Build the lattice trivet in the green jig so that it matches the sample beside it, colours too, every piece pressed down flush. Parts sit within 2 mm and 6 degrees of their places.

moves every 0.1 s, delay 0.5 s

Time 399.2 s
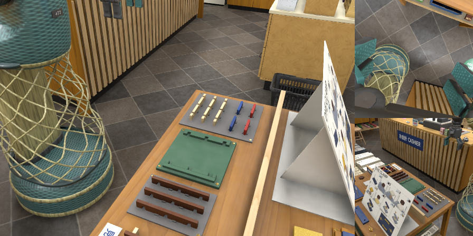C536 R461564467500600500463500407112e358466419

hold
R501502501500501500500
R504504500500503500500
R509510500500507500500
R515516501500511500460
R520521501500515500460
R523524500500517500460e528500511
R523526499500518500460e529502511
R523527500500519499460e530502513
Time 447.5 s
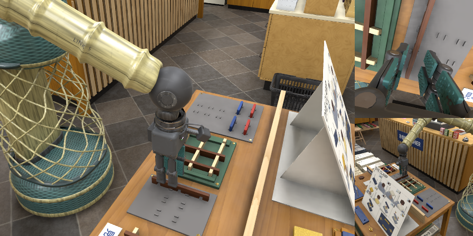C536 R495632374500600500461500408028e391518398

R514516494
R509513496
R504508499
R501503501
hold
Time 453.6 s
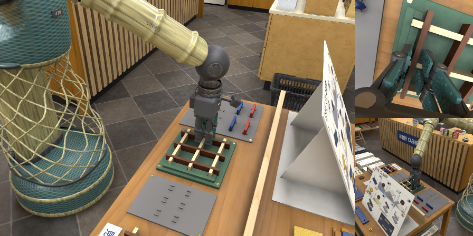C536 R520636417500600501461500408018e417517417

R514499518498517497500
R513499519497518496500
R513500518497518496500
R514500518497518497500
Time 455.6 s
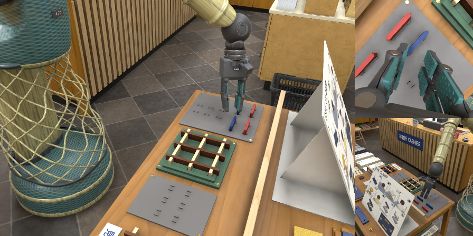C536 R545629450499596472400500503028e445507468

R507500511497510501500
R503500505499506500500
R501500502
hold
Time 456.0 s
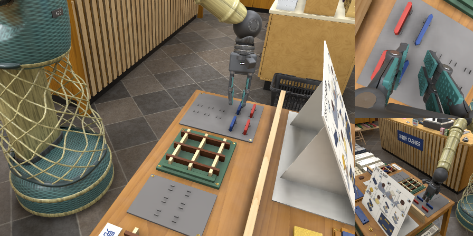C536 R550629456491594468404500526028e452515480

R501500501499500500500
hold
hold
hold
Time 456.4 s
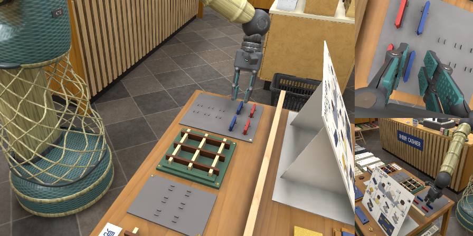C536 R553629460486593466408500539028e454520484

hold
R499499500
R499499499
hold
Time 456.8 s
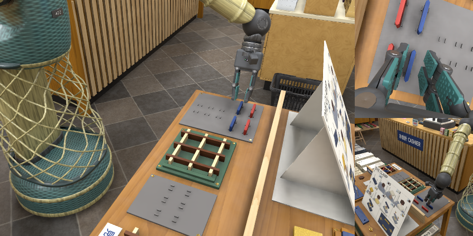C536 R553630460486593465408501539028e455520485

hold
hold
R500504500
R500509499
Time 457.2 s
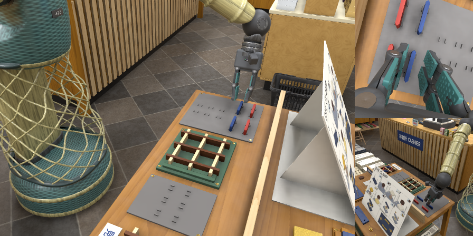C536 R553629460486593465408501539028e454520484

R501515499
R501517499
R500512500
R499505500
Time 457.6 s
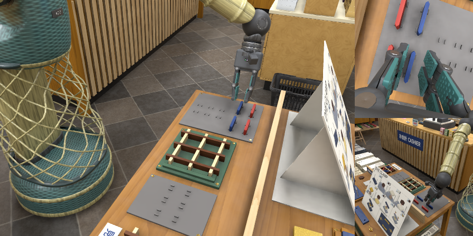C536 R553630460486593465408501539028e455520484

hold
R500500500
R500500500500500500472
R500500500
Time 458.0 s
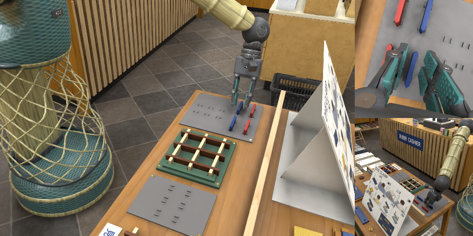C536 R553636459486593465408500539028e456525484

hold
hold
hold
hold
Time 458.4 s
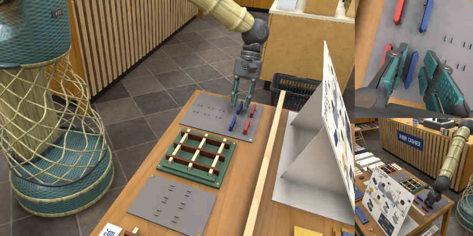C536 R553637459486593465408501539026e456525484

R500496500
R500491500
R499483500
R498478498500499500500e494485495
R495479491501496500500
R491485483501493500500
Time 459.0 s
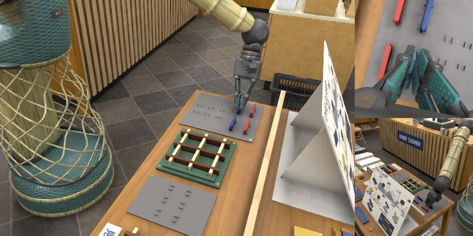C536 R553636459486593465408501539007e456524484

R485493472502489500500
R481497463502485500500
R478500457502483500500e479476463
R476501455502482500500
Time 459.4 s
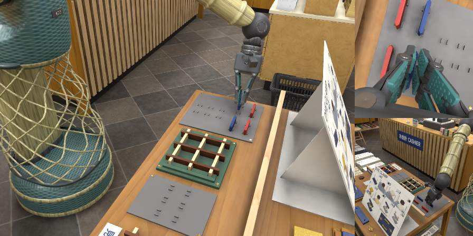C536 R553629458487593465407501538007e453518482

R476502455503481500500
R475502455503481500500
R476501455502482500500e472489456
R477501456502482500500
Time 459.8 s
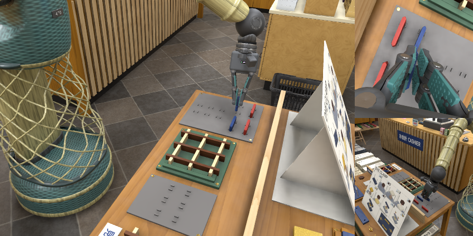C536 R546626445493594466402500520007e446508471

R478501458502483501500
R480501462502485501500
R484501472502488501500e478502469
R490500482501492500500e484502478
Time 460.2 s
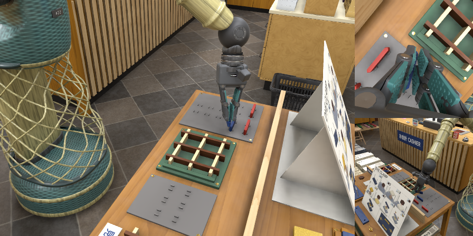C536 R536627426503595469400500492007e436501452

R495500492500496500500
R499499498
hold
hold
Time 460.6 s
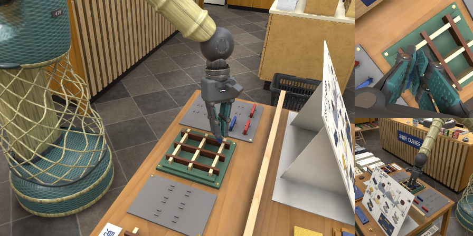C536 R526628408509596473405500468007e425500436

hold
R500502502
R500504503
R500506501
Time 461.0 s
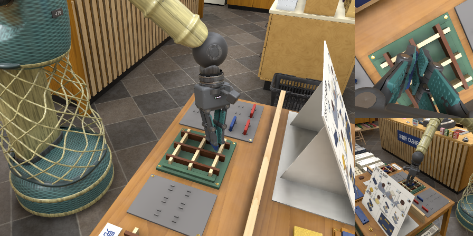C536 R525628405511596475407500462007e423501434

R500506499
R501505499
R501505500498500499500
R500507502496500498500
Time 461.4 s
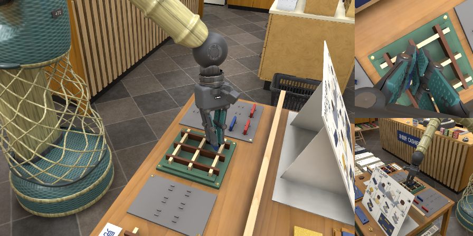C536 R525629405510596475407500463007e423501434

R499508503495500498500
R499508502495500498500
R499507502495500498500
R499505501
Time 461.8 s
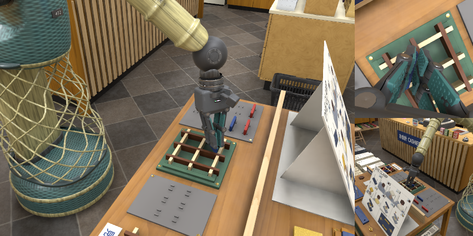C536 R525631405511596474407500463007e424502435

R500502501
R500502500499500500500
hold
hold
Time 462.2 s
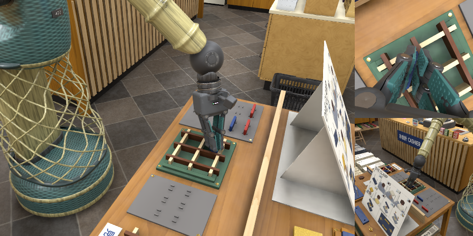C536 R525635405514594468407501463007e428501441

R500502500500500500510
R500502500500500500506
hold
R500501500
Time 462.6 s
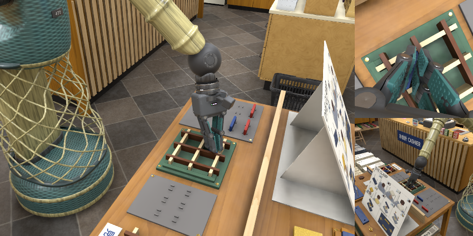C536 R524635406514593466407500462007e429500442

hold
hold
R500496500
R501490501
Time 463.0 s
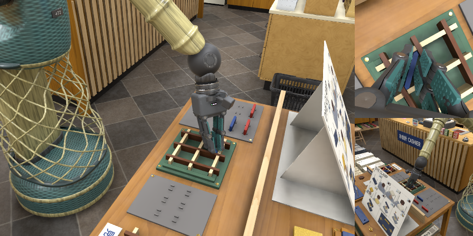C536 R524636406514593465407500462013e429500443

R503483503500501500500e494492499
R505479508500503500515
R512484517500508500500
R520493526500512500500
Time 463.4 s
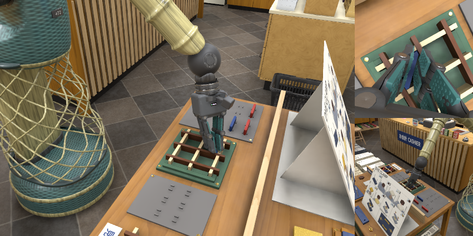C536 R524636406514593465407500462012e429500443

R528499534500515500500e525514528
R531501539500517500500
R532501541500518500500
R532502542500518500500
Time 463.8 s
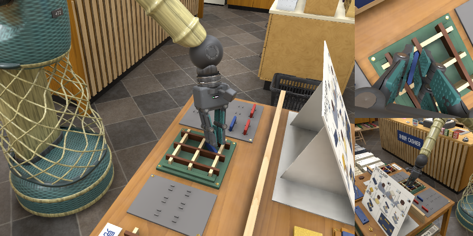C536 R526628408513593465406501466019e429497446

R533502542500518500500e526530532
R532502541500518500500e525534530
R531502540500518500500e524538531
R531502541500518499500e523542532
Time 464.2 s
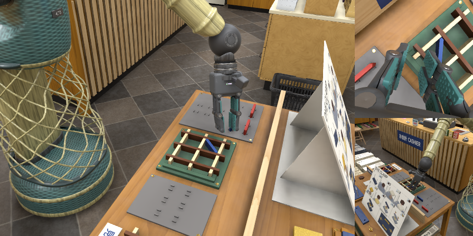C536 R538628423504593463401500489028e441504460

R527502536500515499500e519541526
R521502528500512500500
R513501516500508500500
R507501508500504499500
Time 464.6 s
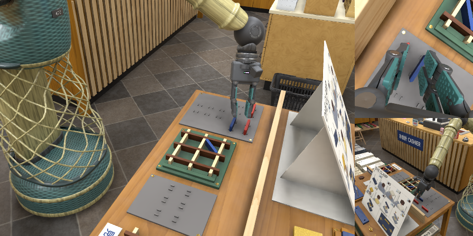C536 R552629441494593464401500517028e452519474

R503499502
hold
hold
hold
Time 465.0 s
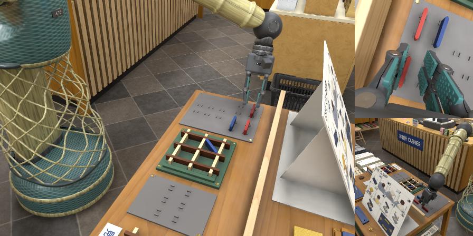C536 R563629455486593466407499537028e458535483

R499504499
R499509498
R500514497
R500516496
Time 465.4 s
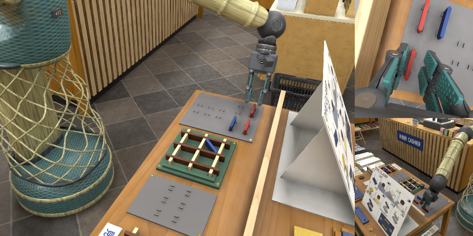C536 R564629456486593466408500539028e458536484

R500512498
R500505500
hold
R499500500500500500472
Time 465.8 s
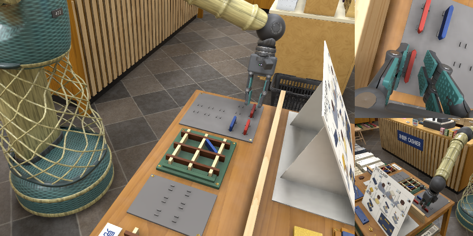C536 R564633455486593466408500539028e459539484

hold
R500499500
hold
hold
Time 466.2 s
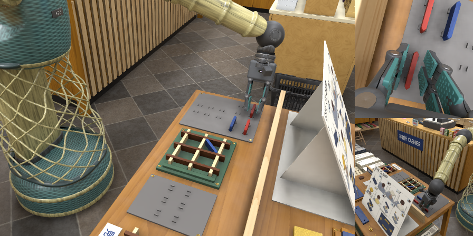C536 R564636455486593466408500539028e459541484

hold
R500496500
R500491500
R499484500
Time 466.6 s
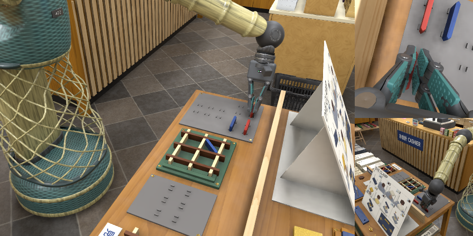C536 R564636455486593466408500539007e459541483

R497479499500501500500
R491479494500503500500
R484484488501506500500
R474492480502511500500
R467498474502514500500e486472476
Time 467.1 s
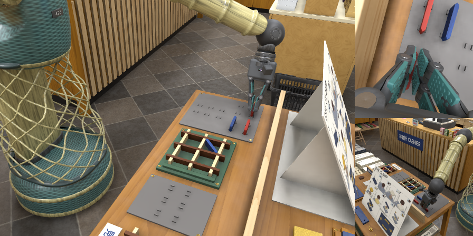C536 R564634455486593466408500539007e459538483

R461501469502516499500e483470471
R459501469502517499500e481471471
R458501468502517499500
R459501467502517499500
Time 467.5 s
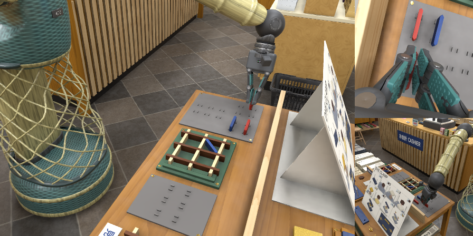C536 R559626451484593468411501545007e455527479

R459501468502517499500
R459501468501517499500e478479473
R459501468501517498500
R461501469502516498500
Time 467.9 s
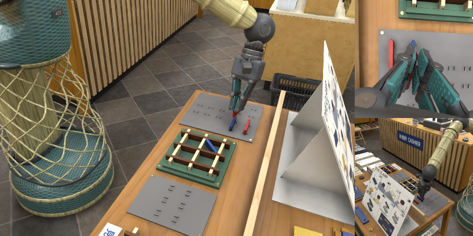C536 R539627436478594475426501568007e448514467

R466500473501514499500
R472501479501511499500
R483500487500507500500
R490500493500504500500e494498492
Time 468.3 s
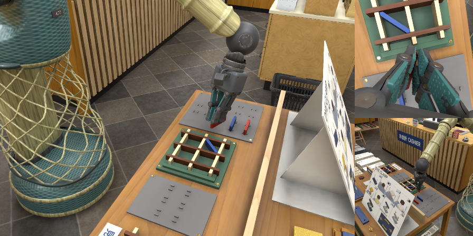C536 R524627424476595483443501582007e439504455

hold
hold
hold
hold
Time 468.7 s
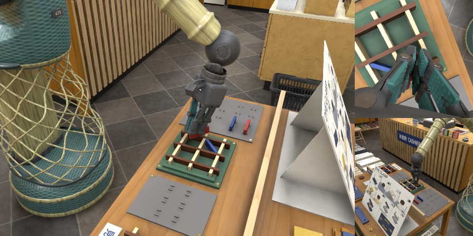C536 R509628412475596489461500592007e432499449

hold
hold
hold
R499502502
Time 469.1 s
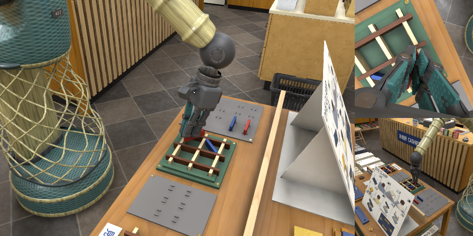C536 R508628412475596490462500593007e431499447

R498504502
R498505501500501500500
R498505500
R498505500500500501500
R499506500499500502500
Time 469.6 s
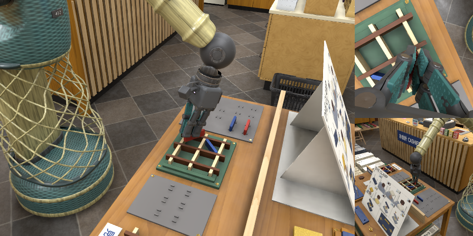C536 R508628412475596490462500593007e432499447

R501507501498500504500
R502509502498500505500
R503509501498500505500
R502508501498500504500
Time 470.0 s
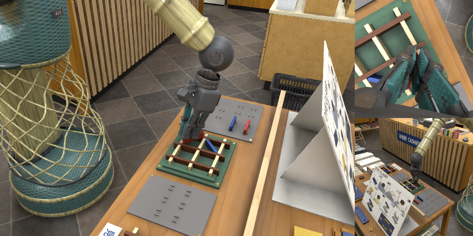C536 R508631412475596490463500593007e432500447

R501505501
R500502501499500501500
hold
hold
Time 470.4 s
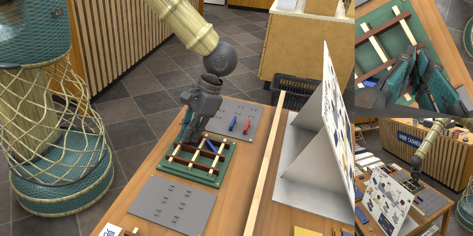C536 R508634412468594487463500593007e437505450

R500502500500500501510
R500502500500500501506
hold
hold
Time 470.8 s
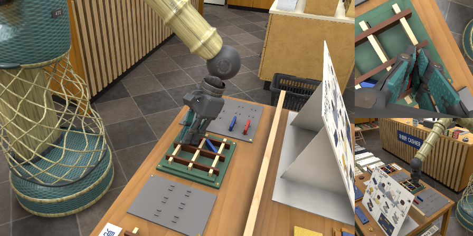C536 R508635412466593486463501593007e438507452

R499501500
hold
hold
R500496500
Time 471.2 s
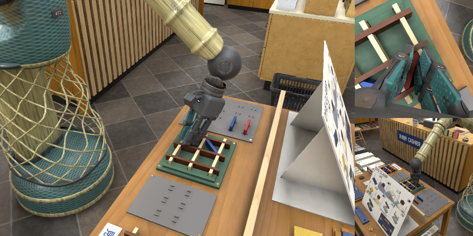C536 R509635412466593486463500593013e439508452

R500491500
R502483502500498500500
R505479505500496500515e494488501
R511484509500493500500e499493504
R517493513500489500500e505500509
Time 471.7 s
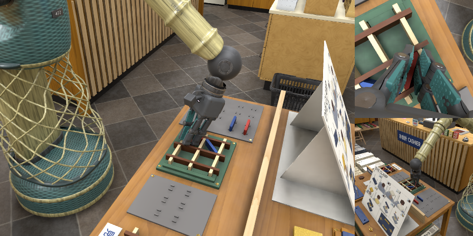C536 R509635412465593486463500593013e438507452

R524500517500485500500
R528501520500482500500
R529501521500481500500
R530501522500481500500
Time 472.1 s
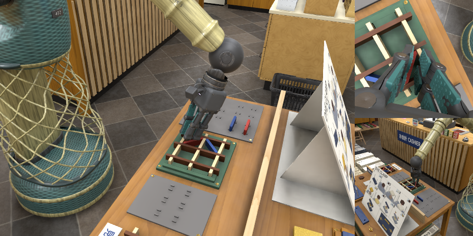C536 R511628414467593484457500590028e437504453

R529503521500482500500
R529503522500481499500e509509513
R529501521499481499500e508509511
R527501520499482500500
